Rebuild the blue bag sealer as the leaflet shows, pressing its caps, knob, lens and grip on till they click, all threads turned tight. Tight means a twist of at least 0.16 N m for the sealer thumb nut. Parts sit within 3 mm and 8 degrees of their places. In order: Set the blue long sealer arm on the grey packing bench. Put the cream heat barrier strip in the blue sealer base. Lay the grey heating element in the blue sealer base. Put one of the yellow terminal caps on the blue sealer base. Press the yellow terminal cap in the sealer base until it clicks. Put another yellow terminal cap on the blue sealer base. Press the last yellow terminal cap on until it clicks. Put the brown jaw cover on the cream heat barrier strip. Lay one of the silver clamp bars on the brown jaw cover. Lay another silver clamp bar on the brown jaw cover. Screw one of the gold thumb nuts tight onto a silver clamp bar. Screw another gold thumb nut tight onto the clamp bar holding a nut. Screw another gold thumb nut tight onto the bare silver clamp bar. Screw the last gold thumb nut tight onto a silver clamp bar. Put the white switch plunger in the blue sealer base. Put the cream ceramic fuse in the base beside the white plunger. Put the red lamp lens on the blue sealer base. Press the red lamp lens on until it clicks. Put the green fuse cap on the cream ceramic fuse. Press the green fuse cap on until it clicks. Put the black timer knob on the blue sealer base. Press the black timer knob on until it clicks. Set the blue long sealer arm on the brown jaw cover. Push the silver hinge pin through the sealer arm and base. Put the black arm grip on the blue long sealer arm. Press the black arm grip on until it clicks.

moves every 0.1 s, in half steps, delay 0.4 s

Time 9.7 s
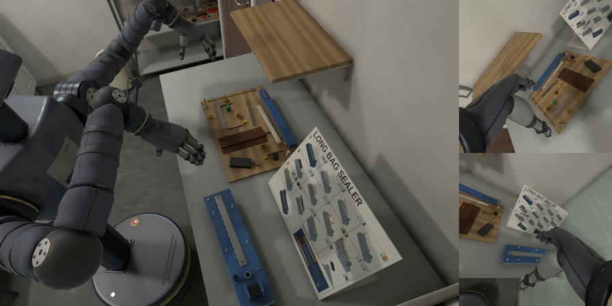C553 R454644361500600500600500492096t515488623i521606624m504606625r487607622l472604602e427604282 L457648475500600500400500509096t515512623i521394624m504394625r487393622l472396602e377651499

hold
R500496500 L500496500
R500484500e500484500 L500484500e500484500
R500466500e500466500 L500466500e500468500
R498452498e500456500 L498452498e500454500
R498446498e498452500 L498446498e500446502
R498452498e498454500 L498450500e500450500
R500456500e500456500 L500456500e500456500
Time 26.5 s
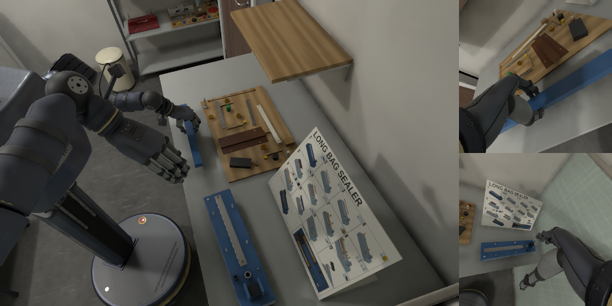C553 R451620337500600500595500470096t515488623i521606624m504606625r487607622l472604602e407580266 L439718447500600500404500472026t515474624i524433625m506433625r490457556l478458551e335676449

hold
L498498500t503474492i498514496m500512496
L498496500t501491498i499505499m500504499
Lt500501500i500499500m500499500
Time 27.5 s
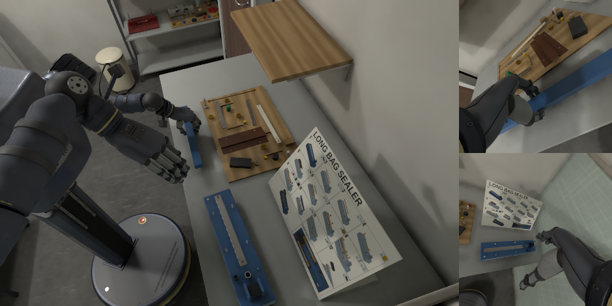C553 R451620337500600500595500470096t515488623i521606624m504606625r487607622l472604602e407580266 L439719447500600500404500472031t515477624i524431625m506431625r490457556l478458551e335676449

L500468500r500501503
L498480498r500500502l500500502
Lt500499500r500500502
L500500500
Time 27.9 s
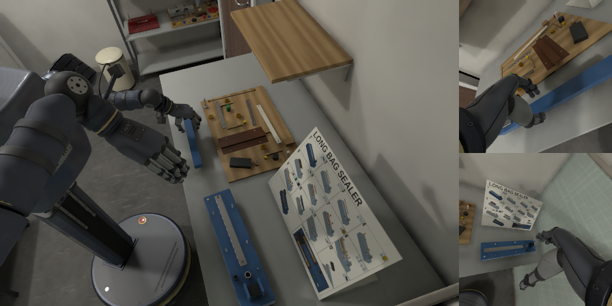C553 R451620337500600500595500470096t515488623i521606624m504606625r487607622l472604602e407580266 L439714447500600500404500472045t515484624i524424625m506424625r490458559l478460555e336675451

Lr500500502l501500502
Lr500500502
Lt500503501i499495501m499504498
Lt500512502i497486502m499517488r500501501l500501501
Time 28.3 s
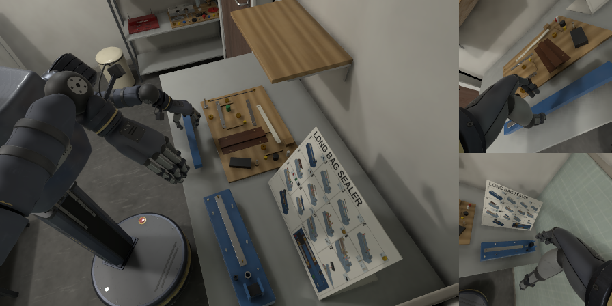C553 R451620337500600500595500470096t515488623i521606624m504606625r487607622l472604602e407580266 L439710447500600500404500472044t515483624i524424625m506424625r490459562l478460557e337675452

Lt500521500i495477500m499530469r500501501
Lt500524498i494477497m500526461
Li494486496m501513468r500500501
Lt500509498i496494498
Lm501502493
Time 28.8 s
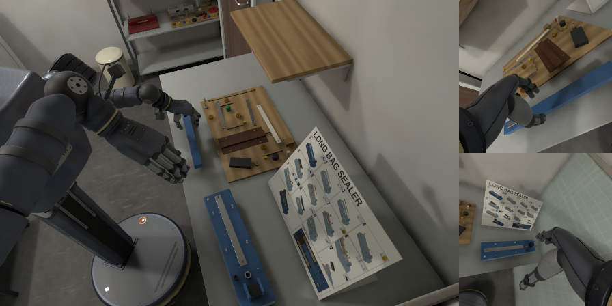C553 R451620337500600500595500470096t515488623i521606624m504606625r487607622l472604602e407580266 L439710447500600500404500472051t515491626i522413627m505437617r490459565l478461559e337675452

Lm500500495
L502498500t501496501i500509502
L512490503498500498500t501489502i500511502
L523484507t500487501i500512501
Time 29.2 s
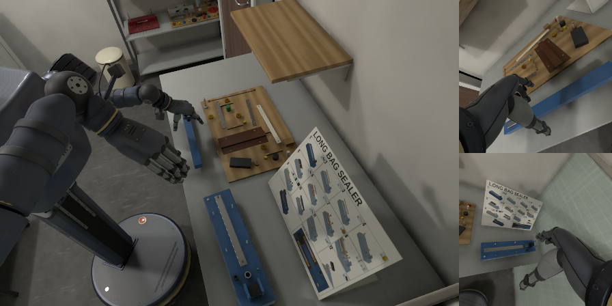C553 R451620337500600500595500470096t515488623i521606624m504606625r487607622l472604602e407580266 L439710447500600500404500472071t514512623i515394624m506457579r490460566l478461559e337675452

L545492512498502500500t500488499i500511494
L565504514496502499500t500490493i500511489
L585516516494502499500t500489486i501512483
L597522517492502500500t500490484i501510488
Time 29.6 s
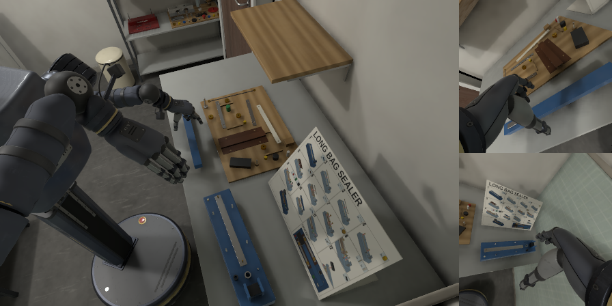C553 R450620337500600500595500470096t515488623i521606624m504606625r487607622l472604602e407580266 L440709447501600499404500472059t515504625i515404626m506457575r490460566l478461559e339676453

L603522518492502500500t501489489i501510494
L601520518492500498500t501491496i500502500
L601518516492500498500t501492497i501505497m500500498r500500499l501500499
L601514514492500498500t500498499i500504499m500499500r500501500l501500500
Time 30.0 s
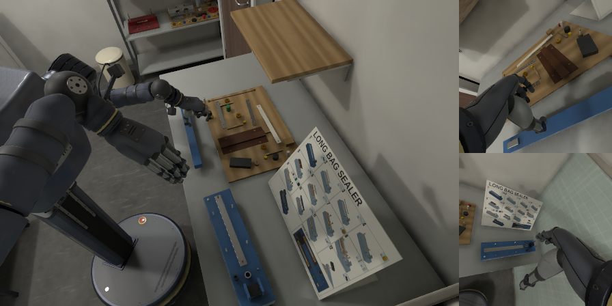C553 R451620337500600500595500470096t515488623i521606624m504606625r487607622l472604602e407580266 L455710450501600496404500473034t516488615i516421611m506457574r490460566l478461559e356680459

L603512514494500499500t500499499r500500501
L603510514494498499500i500501501m500500501r500500501
L604508512493498496500t501497500
L604508510493498496500t501492498i502509497m500500498r500500498l500499499
